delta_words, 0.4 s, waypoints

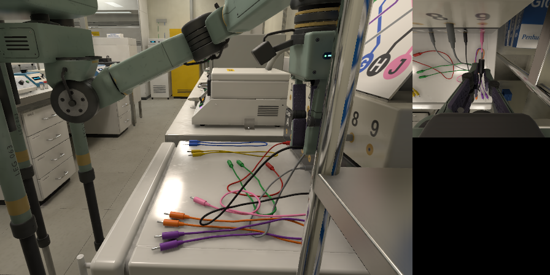R 152 127 347, 5 100 0, -5 1 -100, 10. Base. Camera 309, 0 33 94, 100 0 0

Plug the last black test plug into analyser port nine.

R right 36 near 4 tipright 1 close 10
